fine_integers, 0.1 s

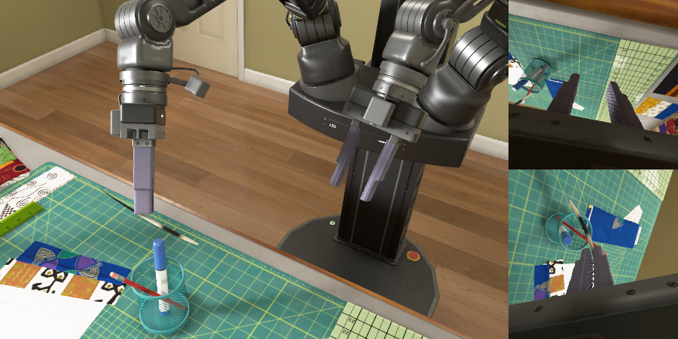R 772 -127 213, 49 28 -82, 66 49 57, 5. L 565 112 208, 53 -10 -84, 8 99 -6, 42. Camera 1122 276 683, -67 -41 -62, -53 85 0
77239,-12706,21315,12527,24182,7160,483,56493,11173,20791,766,25706,-1105,4197

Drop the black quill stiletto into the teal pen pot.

79505,-12167,22989,8483,24362,5649,21,56510,11156,20799,771,25709,-1101,4196
